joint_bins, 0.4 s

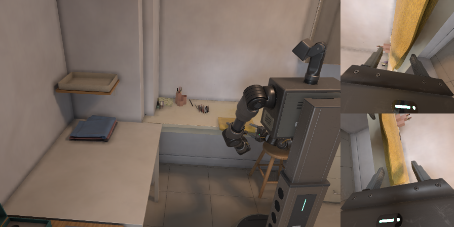R joints 33 7 -99 52 50 -6 -28, 598 7 4, 87 49 -8, 11 -2 99, 74. L joints 25 9 -79 51 66 -22 -45, 624 184 3, 98 18 -10, -11 2 -99, 74. Torso joints 789. Base. Camera -1151 818 1062, 88 -9 -46, -9 -100 3

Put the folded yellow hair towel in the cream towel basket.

129 124 130 121 125 130 131 173 130 126 130 121 123 130 132 173 128 128 128 128
